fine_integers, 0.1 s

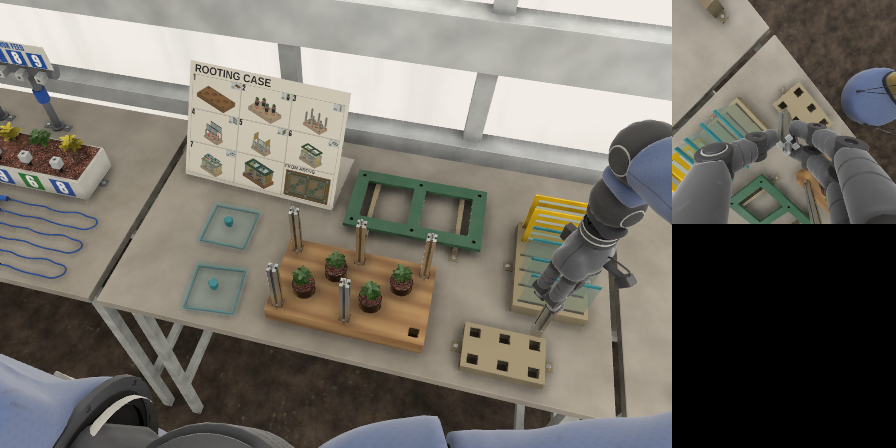R 639 -586 232, 1 0 -100, -73 68 0, 11, tips 0 -19 176, 15 16 178, -15 13 178. Base. Camera 31 -343 1111, 59 17 -79, 27 -96 -1
63944,-58641,23224,-12473,28728,-9,1061,0,-1851,17592,1517,1589,17785,-1517,1331,17769,0,0,0

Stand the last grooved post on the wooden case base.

63310,-54093,25472,-12512,28806,76,0,0,-406,16959,1517,300,17295,-1517,232,17359,-2,-2,-5
